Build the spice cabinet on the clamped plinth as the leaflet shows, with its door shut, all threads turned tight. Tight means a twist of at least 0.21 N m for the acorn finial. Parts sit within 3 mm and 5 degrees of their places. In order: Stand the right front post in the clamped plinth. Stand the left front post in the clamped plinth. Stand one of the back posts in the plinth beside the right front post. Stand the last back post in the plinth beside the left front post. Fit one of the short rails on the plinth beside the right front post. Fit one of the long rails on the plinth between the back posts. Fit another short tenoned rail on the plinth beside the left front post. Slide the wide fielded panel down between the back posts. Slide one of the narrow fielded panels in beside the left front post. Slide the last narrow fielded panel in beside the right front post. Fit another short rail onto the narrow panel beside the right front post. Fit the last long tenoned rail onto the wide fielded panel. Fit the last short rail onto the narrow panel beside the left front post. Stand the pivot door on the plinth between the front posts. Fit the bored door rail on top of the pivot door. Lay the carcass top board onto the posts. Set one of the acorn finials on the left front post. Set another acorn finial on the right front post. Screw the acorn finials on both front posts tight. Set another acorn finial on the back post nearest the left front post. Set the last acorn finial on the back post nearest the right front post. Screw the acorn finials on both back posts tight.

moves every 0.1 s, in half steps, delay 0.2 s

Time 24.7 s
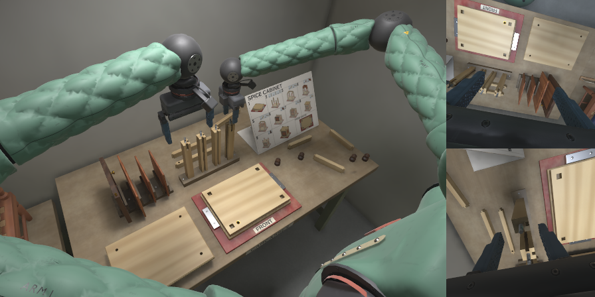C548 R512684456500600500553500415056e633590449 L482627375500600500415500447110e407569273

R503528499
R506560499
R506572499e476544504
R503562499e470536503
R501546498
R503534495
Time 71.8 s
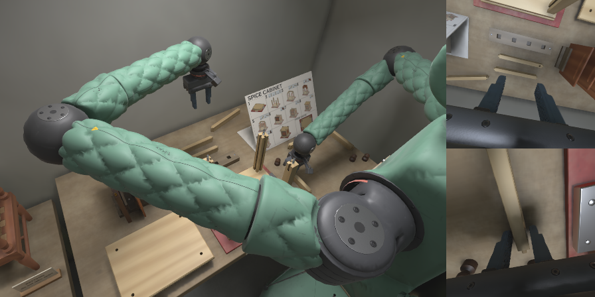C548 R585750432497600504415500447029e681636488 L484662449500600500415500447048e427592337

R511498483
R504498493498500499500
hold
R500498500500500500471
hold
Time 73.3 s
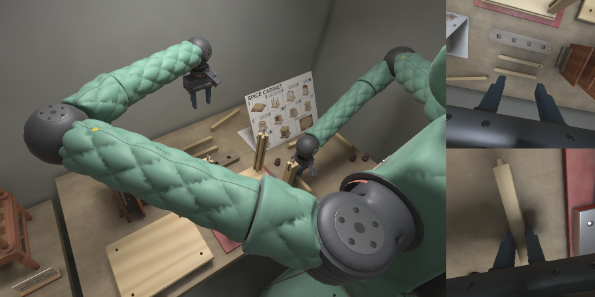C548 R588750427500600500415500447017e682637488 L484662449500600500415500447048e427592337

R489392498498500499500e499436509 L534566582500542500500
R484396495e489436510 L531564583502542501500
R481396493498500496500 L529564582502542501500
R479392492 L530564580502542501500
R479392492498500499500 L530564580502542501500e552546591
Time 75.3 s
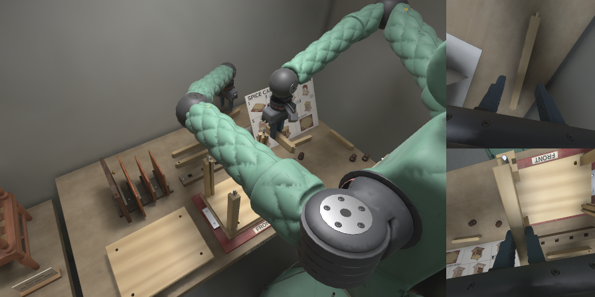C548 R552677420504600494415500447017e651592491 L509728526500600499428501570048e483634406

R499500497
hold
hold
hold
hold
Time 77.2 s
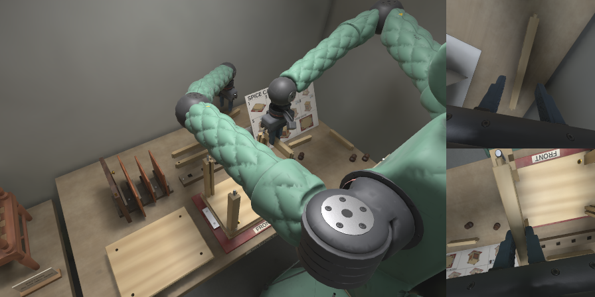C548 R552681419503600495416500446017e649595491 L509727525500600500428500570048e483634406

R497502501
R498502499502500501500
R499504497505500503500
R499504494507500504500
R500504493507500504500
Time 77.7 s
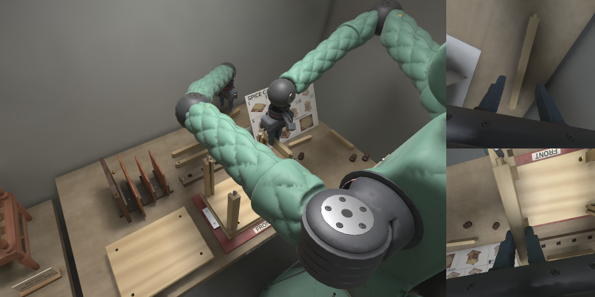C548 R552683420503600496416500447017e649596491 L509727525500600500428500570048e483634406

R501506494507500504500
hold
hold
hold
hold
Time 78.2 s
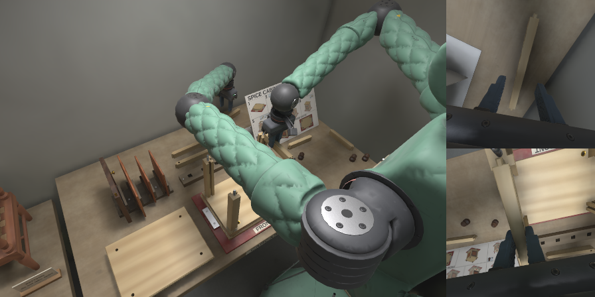C548 R552685419500600500416500447017e648596491 L509727525500600500428500570048e483634406

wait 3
R499524497
R499552497e492536502
R499574497e487550502
R499582497e486556503 Le525508513
R499588497e486560500
R500588496
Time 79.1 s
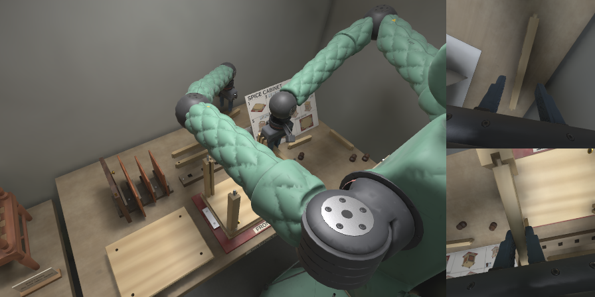C548 R552695419500600500416500447017e646602492 L509727525500600500428500570048e483635406

R500592496
R499590497
R499590497e487562494
R501586498e484554492
R499562497
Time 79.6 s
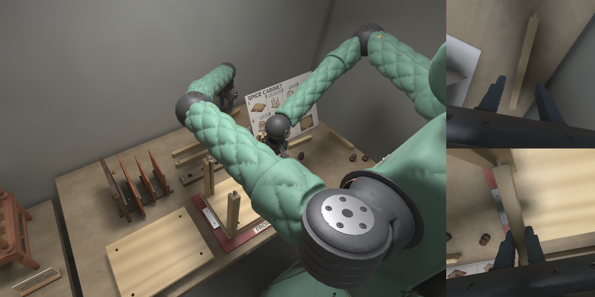C548 R552719419500600500416500446017e643618492 L509727525500600500428500570048e483633406

R500538496
R499524497
R500522496
R499514497
hold
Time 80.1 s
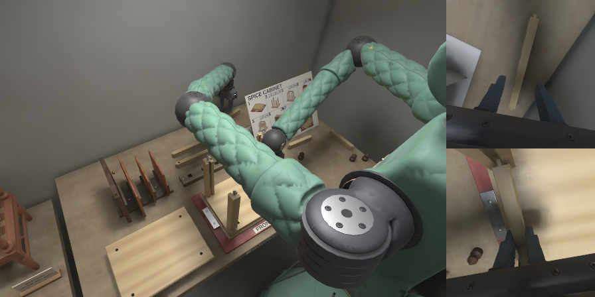C548 R552736419500600500415500447017e641629490 L509727525500600500428500570048e483633406

hold
hold
hold
hold
hold
R499498497500500500500
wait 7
R499498497500500500517 L498532496
R499490497 L498568496
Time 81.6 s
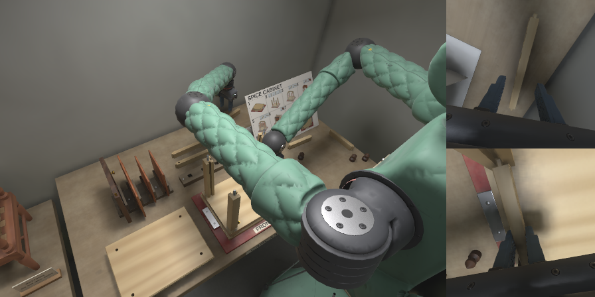C548 R552737419500600500415500447017e641629490 L509727525500600500428500570048e483634406

R499452497503500499500 L500586496
R499408497e509444508 L499576497e559560518
R500384496e512428507 L498558496
R500384496e519432507 L499536497502500501460
R498382496e518430504 L501520494502500501460e543528515
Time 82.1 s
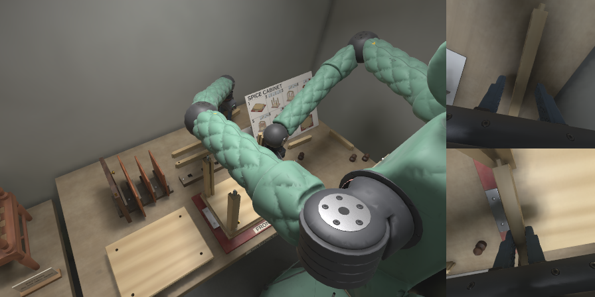C548 R552724420500600501415500447018e642623491 L508746525500600499428501570048e489644407

R499386497500500500500e520432503 L500504496502500501460e531524510
R499384497e523434500 L499496497500500500466
R500384500e523432498
R502388515
R506402536
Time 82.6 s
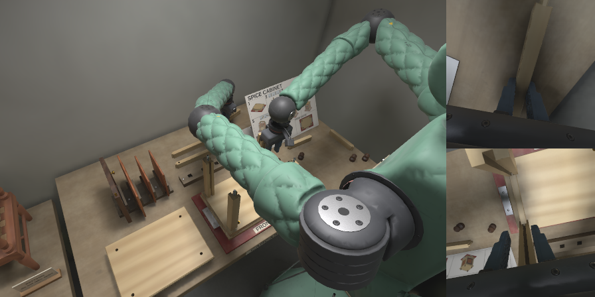C548 R552690419500600501415500447034e647599492 L509750525500600500428500570017e491647407

R516434566
R520458593 L499496497
R522478608e589496496
R522484608
R521482610
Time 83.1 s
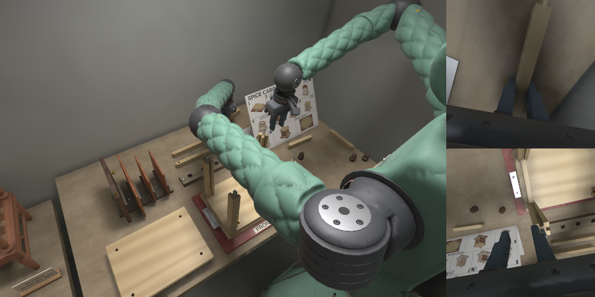C548 R556675436500600501415500447034e662591491 L508750525500600500428500570017e492647408

R521482607
R522482605e552504492
R522482608
R523482606
R522482605
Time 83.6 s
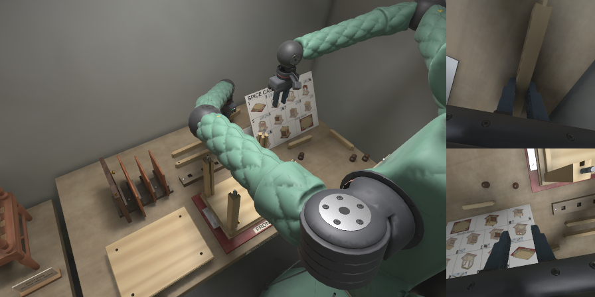C548 R563670469500600500415500447034e685590488 L508750525500600500428500570017e491647407

R522482605e524508496
R521482607e511504497
R523482606e508504498
R523482606500500500500e504510500
R521480607e496510502
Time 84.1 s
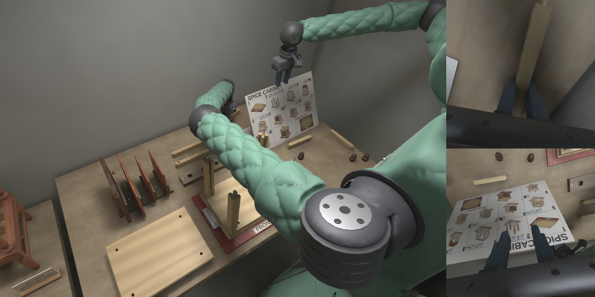C548 R568667496500600500415500447034e692591486 L508750525500600500428500570017e491647407

R521482607e488508504
R522482605e482506506
R522482598
R514488558
R505494519
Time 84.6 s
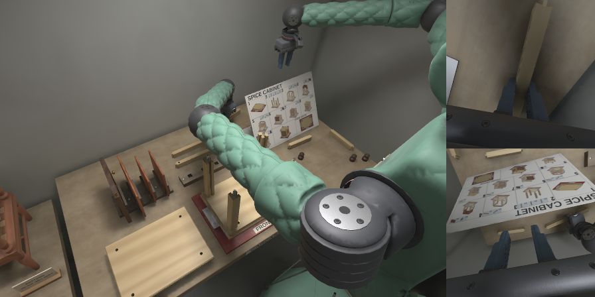C548 R575662528500600499415499447034e694591486 L508750525500600500428500570017e491647407

hold
hold
hold
hold
hold
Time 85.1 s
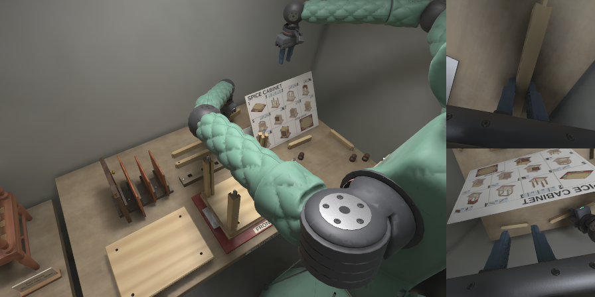C548 R576662531500600500415500447034e694591486 L508750525500600500428500570017e491647407

L498452487
L495410474e463456491
R499494494 L489390458500504500500e443440481
L486396442e438446471
L484400438500504500500e440452468
L484400438498506499500e446452466
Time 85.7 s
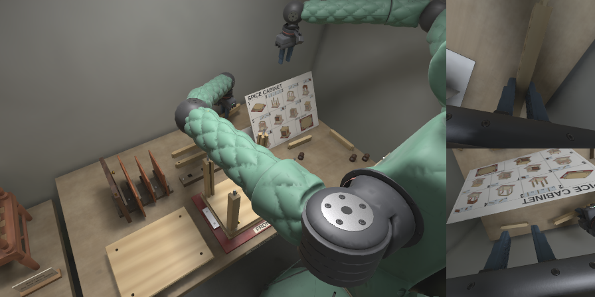C548 R575662531500600500415500447034e694591486 L507736521499600500429500570017e479637403

L486404439497506501500e453454466
L484404438497506501500e456454465
L484404438e458454465
L483402436498504499500e459452460
L486402432500506500500
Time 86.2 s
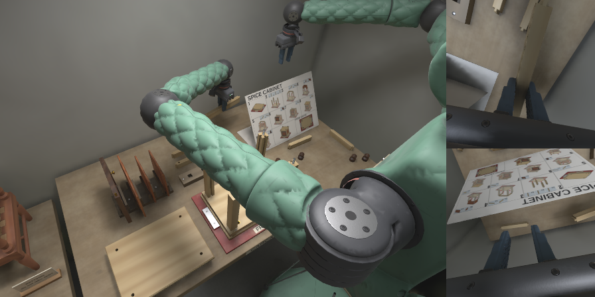C548 R576662531500600500415500447034e695591486 L503708503499600500433499574017e457617387

L487404431499506502500
L492410422497506501500
L495418417497506501500e466464453
L503428408498506499500e464466447
L511438403498506499500e467470447
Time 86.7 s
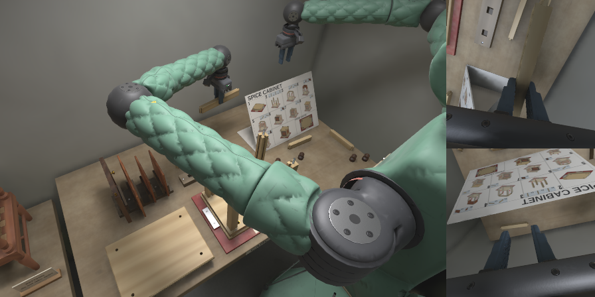C548 R576662530500600500415500447034e694591486 L500685485498600499436499577017e444603371

L515448396499506502500e468474445
L520464392497506501500e470488446
L525474391497506501500e472492447
L530484391e476496452
L534488389499504502500e477500453
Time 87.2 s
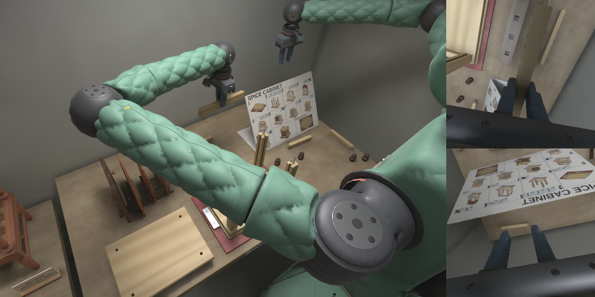C548 R576662530500600500415500447034e695592486 L503672462497600499440499580017e436596357

L534490392498506499500e479502454
L534492389498506499500e480500452
L534494389497506501500e482500456
L531494392e482500456
L526500405498504499500
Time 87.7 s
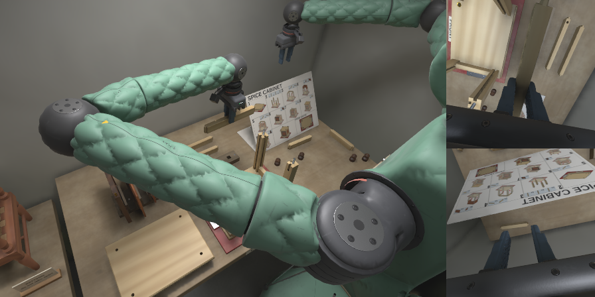C548 R576662531500600500415500447034e694592486 L512670431496600499444499583017e428594339

L515534438
L506564475500502500500
L500550496
hold
L499500497500500500500
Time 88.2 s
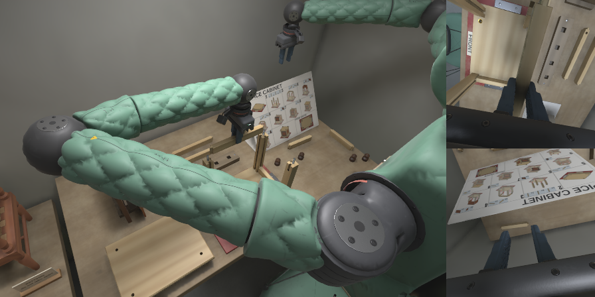C548 R576662530500600500415500447034e694592486 L516676415496600498446500584017e426598334

hold
L500496496
hold
hold
hold
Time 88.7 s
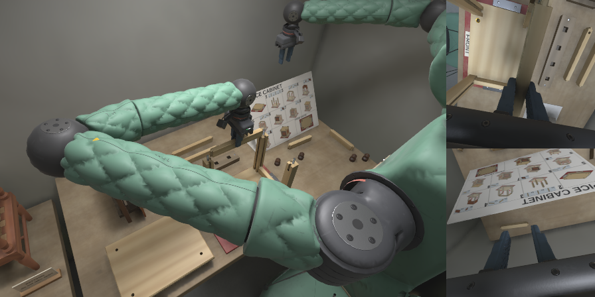C548 R576662530500600500415500447034e694592486 L516679415496600498446500584017e426599334

hold
hold
L502498497
hold
L499498497
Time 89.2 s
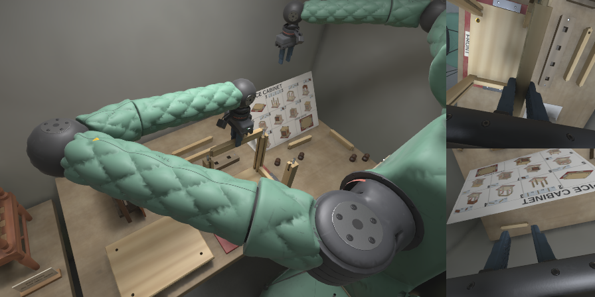C548 R576662531500600500415500447034e694592486 L516679415496600498446500584017e426599334

hold
hold
Le503494507
Le507472511
Le510450514
L501496498e516440519
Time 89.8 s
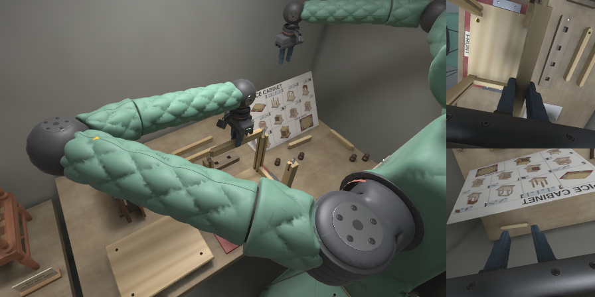C548 R576662531500600500415500447034e694592486 L516679415496600498446500584017e426598334

Le516438517
Le519438519
Le522442521
Le526440523
Le527436521
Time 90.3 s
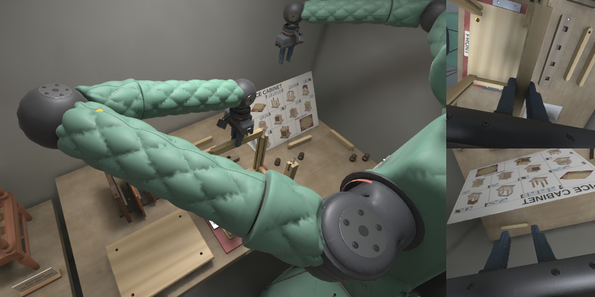C548 R576662531500600500415500447034e694591486 L516679415496600498446500584017e431578338

Le530436523
Le533440523
Le535442524
Le536442525
Le540442527
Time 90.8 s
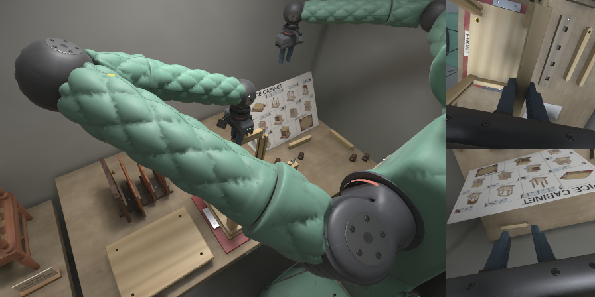C548 R576662531500600500415500447034e694592486 L516679415496600498446500584017e437563341

Le540448527
hold
hold
hold
hold
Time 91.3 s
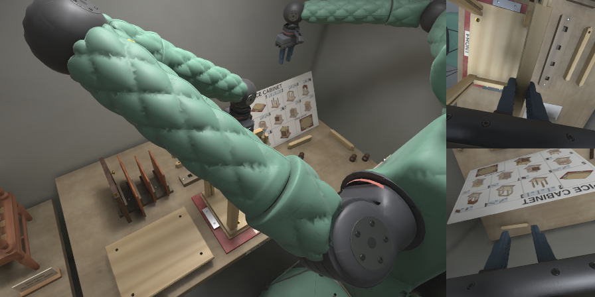C548 R576662531500600500415500447034e694592486 L516679415496600498446500584017e446548345

L499500497
L500504496e492524509
L500506496e484536507
L498508496e481542505
L498506499e482540506
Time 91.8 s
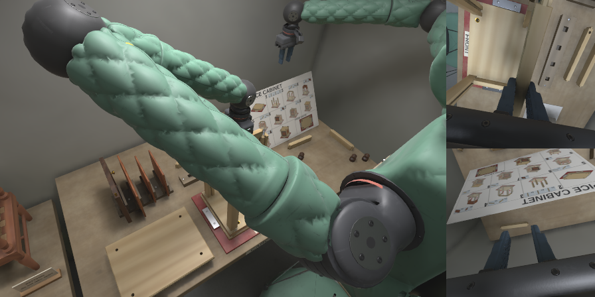C548 R576662531500600500415500447034e694592486 L516680415496600498447500585017e445549345

L503504499e486540510
L504502498e486538508
L502504497e482540503
L499504497502502497500e482546498
L499506497e478544494
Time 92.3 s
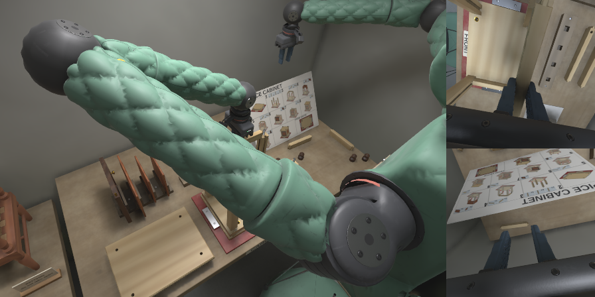C548 R576662531500600500415500447034e694591486 L516682415496600498446500584017e440559344

L498508496503500495500e479546492
L498508496e477546491
L498504496504500498500e486538496
Le493520500
hold
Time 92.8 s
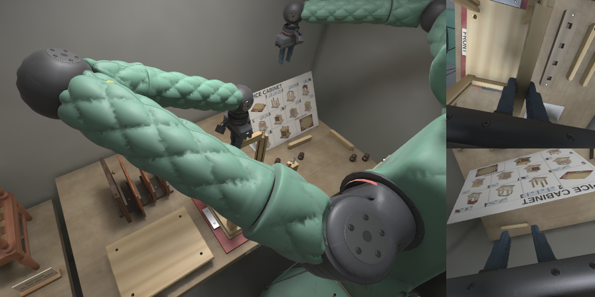C548 R576662531500600500415500447034e694592486 L516685415499600500447500585017e434569341

hold
hold
hold
hold
L499524497e486554508
L499552497e482582514
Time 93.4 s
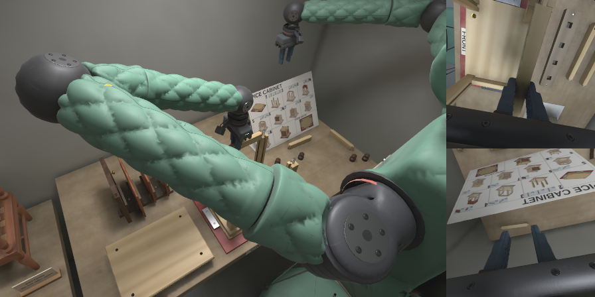C548 R576662531500600500415500447034e694591486 L516685415499600500447499585017e434569340

L499578494498500499500e490578527
L499582497e497560531
L501588498e501560536
L502588497e502562534
L502590497e503564533
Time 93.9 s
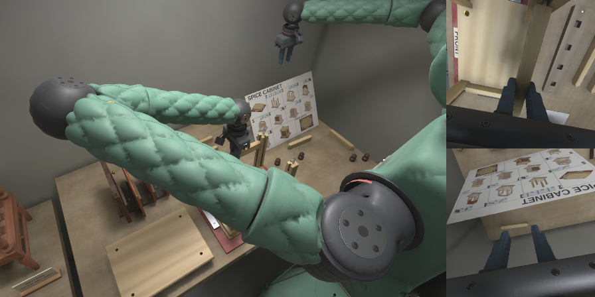C548 R575662531500600500415500447034e694592486 L516702415500600499447500585017e432586346

L498590496e506564532
L498588496
L499582497e496596507
L500564496e491596492
Re482508506 L499538497e495566490
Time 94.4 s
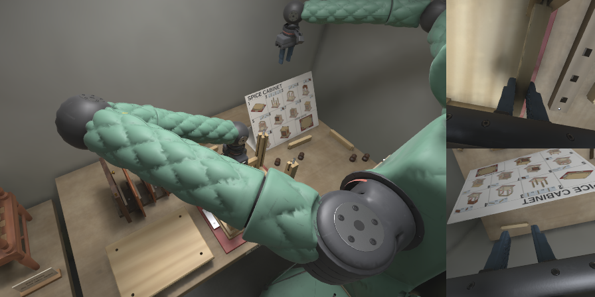C548 R576662531500600500415500447034e694591486 L516726415500600499447500585017e432605351

L502526497e497550493
L501522498e497542493
L499514497
hold
hold
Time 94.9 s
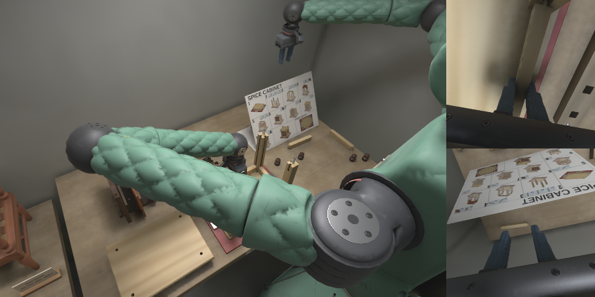C548 R576662530500600500415500447034e694591486 L516736415500600500447500585017e431616349

hold
hold
hold
hold
L499498497
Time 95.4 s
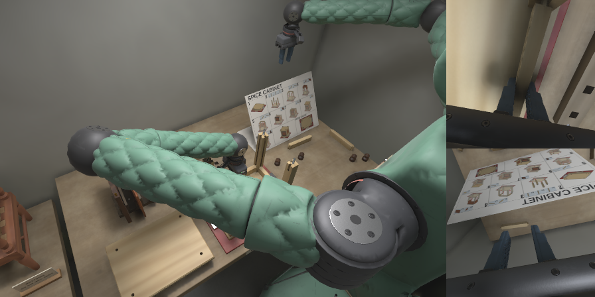C548 R576662531500600500415500447034e694592486 L516736416500600500447500585017e431617348

hold
hold
hold
L499498497500500500517
hold
hold
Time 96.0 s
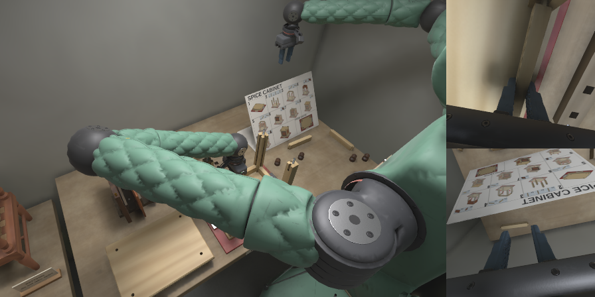C548 R576662531500600500415500447034e694592486 L516736416500600499447500585017e431617349

hold
L500496496
L499466494
L499424494
Re482504506 L500398496e491442480
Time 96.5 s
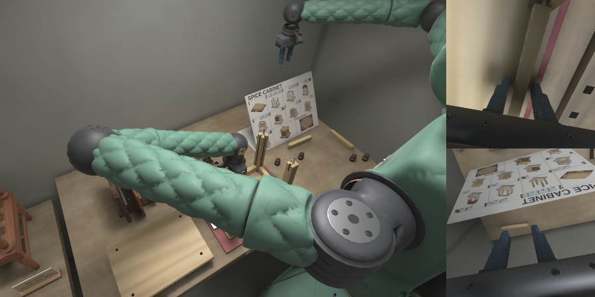C548 R576662531500600500415500447034e694592486 L516734416500600499447500585034e431616348

L503392495e493438484
L500390496500500500500e496438483
L499392497e497440482
L498394499
L498396499
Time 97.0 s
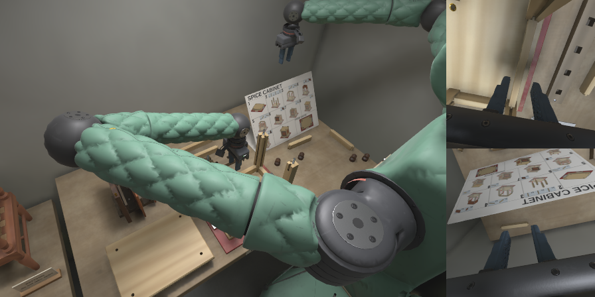C548 R576662530500600500415500447034e694591486 L516706415500600500447500585034e428598341

L496392495e499448476
L489396491e497448467
L466412479e488462443
L439432465e478480414
L421456453e474498397
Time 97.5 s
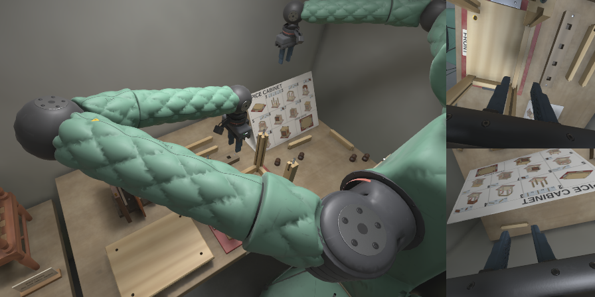C548 R576662531500600500415500447034e694591486 L514681414500600500447500585034e427586334

L410470449e478508392
L408474448e482514392
L408474450e487516396
L411476450e492516399
L411474450e497516402
